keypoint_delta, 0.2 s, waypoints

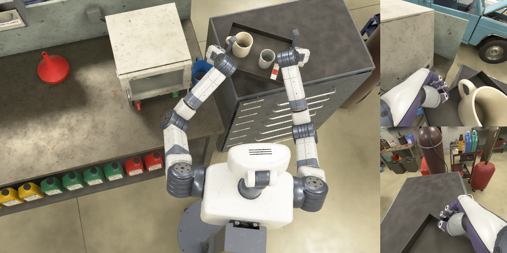R 513 1570 942, -12 75 65, 98 19 -4, 0, tips 16 38 124, 21 51 126, 5 51 125, -13 48 122, -27 49 109. L 191 1569 927, 47 75 46, 83 -20 -52, 0, tips 16 -43 123, 23 -56 124, 4 -56 125, -12 -53 120, -27 -54 109. Base. Camera 1794, 3 94 34, 100 -3 0

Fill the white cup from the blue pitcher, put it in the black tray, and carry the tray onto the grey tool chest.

R524505522502500501502500500t504532484i498475487m500497499r502496498l500500500 L522506527508499496501501501t504472485i498515493m500512494r501505497l500500500 B500500500
